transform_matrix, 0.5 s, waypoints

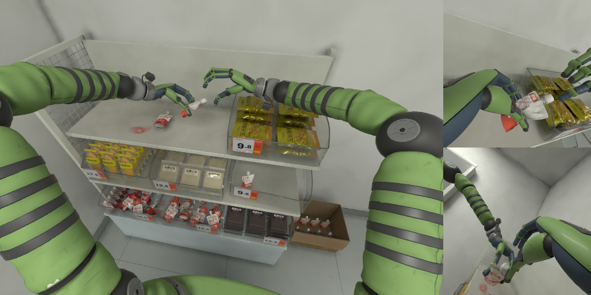R 672 164 1280, 0 87 -50, 0 50 87, 58, tips 15 4 146, 23 78 144, 6 77 144. L 673 257 1204, 2 -74 -67, -100 -2 -2, 42, tips 15 -10 147, 23 -66 144, 6 -67 144. Camera 54 16 1647, 69 13 -71, 18 -98 0
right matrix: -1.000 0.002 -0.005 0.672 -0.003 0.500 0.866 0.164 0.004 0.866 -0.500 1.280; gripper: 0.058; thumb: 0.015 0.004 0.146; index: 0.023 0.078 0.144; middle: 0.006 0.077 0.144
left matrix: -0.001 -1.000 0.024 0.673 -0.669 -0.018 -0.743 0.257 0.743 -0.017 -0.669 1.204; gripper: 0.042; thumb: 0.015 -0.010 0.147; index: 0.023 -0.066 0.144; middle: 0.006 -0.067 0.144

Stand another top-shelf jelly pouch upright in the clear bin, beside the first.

right matrix: -1.000 -0.007 0.011 0.671 0.006 0.475 0.880 0.174 -0.012 0.880 -0.475 1.269; gripper: 0.050; thumb: 0.015 0.009 0.147; index: 0.023 0.074 0.145; middle: 0.006 0.072 0.144
left matrix: -0.001 -1.000 0.024 0.673 -0.669 -0.017 -0.743 0.257 0.743 -0.017 -0.669 1.204; gripper: 0.027; thumb: 0.015 -0.014 0.147; index: 0.022 -0.064 0.143; middle: 0.006 -0.065 0.143
